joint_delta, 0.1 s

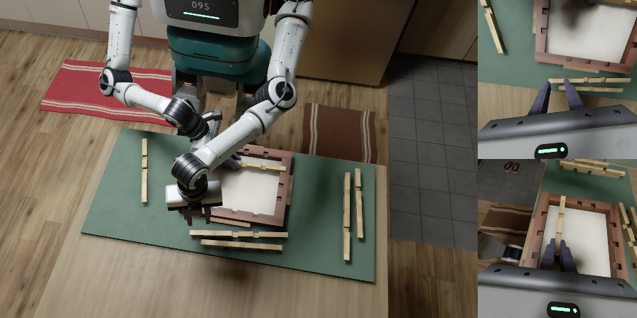R joints 41 5 -57 95 -124 79 -27, 391 150 43, -3 60 -80, 100 6 1, 13. L joints 79 4 -62 40 -118 98 -130, 619 104 101, 0 -1 -100, -33 94 0, 36. Torso joints 336. Base. Camera 1028 302 1132, -51 -11 -85, -22 97 0

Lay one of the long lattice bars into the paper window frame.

R505495491492491510506487 L501499500498500500499500 B500500500
